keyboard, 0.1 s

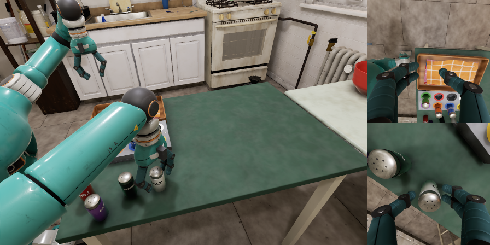R -101 432 317, -1 100 0, 56 0 83, 52, tips 0 -35 146, 12 34 146, -12 34 147. L -392 301 744, 0 100 0, 98 0 20, 40, tips 0 29 145, 12 -28 147, -12 -28 146. Base. Camera 480, -4 61 79, 100 6 0

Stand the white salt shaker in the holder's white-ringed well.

R> x8 thumb 0 3 0 index 0 -3 0 middle 0 -3 0
